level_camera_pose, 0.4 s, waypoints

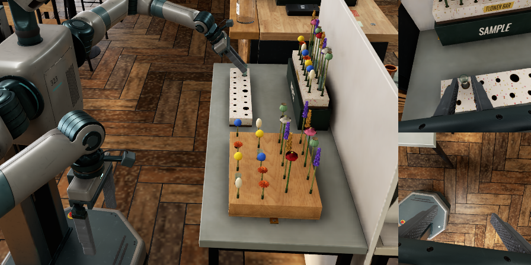R -231 739 672, 0 100 0, -17 0 -99, 128. L 178 853 1659, 65 76 -5, -7 0 -100, 31. Base. Camera 926, -1 58 81, 100 1 0
R442685418500600500483500401128 L544713665565576495493500400031 B500500500

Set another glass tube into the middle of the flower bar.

L533707655565576495493500400031 B500499500
